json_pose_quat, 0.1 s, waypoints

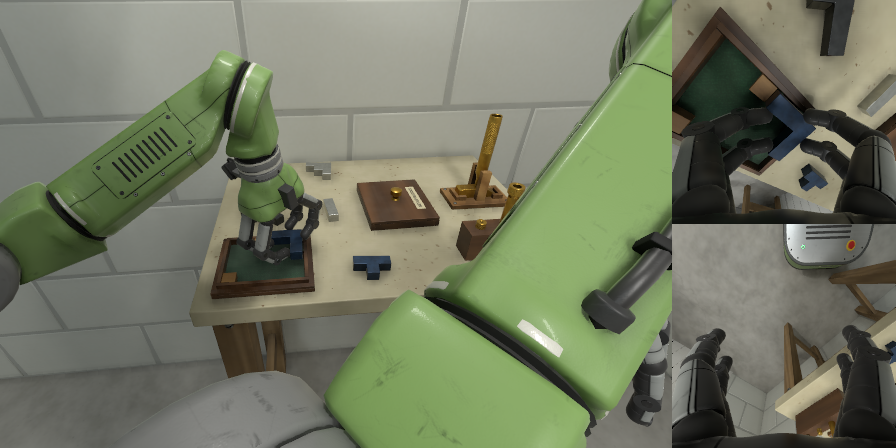R 393 -236 106, 0 0 -100, 0 100 0, 126, tips 18 -74 147, 18 74 147, -18 74 147, -18 -74 147. L 402 132 23, 21 1 -98, 98 2 21, 30, tips 19 27 131, 18 -19 131, -18 -20 131, -18 26 131. Base. Camera 112 -220 383, 62 53 -58, 65 -76 0
{"right": {"position": [0.393, -0.236, 0.106], "rotation": [0.001, 0.000, -1.000, 0.000], "gripper": 0.126, "thumb": [0.018, -0.074, 0.147], "index": [0.018, 0.074, 0.147], "middle": [-0.018, 0.074, 0.147], "ring": [-0.018, -0.074, 0.147]}, "left": {"position": [0.402, 0.132, 0.023], "rotation": [0.072, 0.696, 0.710, 0.075], "gripper": 0.030, "thumb": [0.019, 0.027, 0.131], "index": [0.018, -0.019, 0.131], "middle": [-0.018, -0.020, 0.131], "ring": [-0.018, 0.026, 0.131]}, "base": [0.000, 0.000, 0.000]}

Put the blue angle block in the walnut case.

{"right": {"position": [0.394, -0.236, 0.107]}, "left": {"position": [0.402, 0.132, 0.017], "rotation": [0.071, 0.693, 0.713, 0.075], "gripper": 0.016, "thumb": [0.018, 0.018, 0.128], "index": [0.018, -0.007, 0.125], "middle": [-0.018, -0.007, 0.125], "ring": [-0.018, 0.015, 0.127]}}
